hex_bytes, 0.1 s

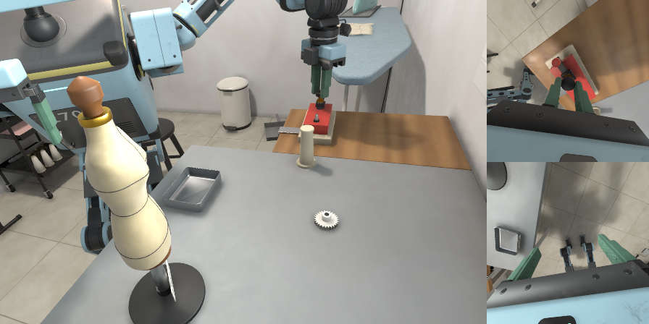R -389 218 426, 0 100 0, -97 0 -23, 110. L 168 315 759, -2 100 -1, 45 0 -89, 25. Base. Camera 410, -5 56 83, 100 10 0

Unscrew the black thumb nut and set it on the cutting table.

800800800800800800000800800800801804552CF5800800800
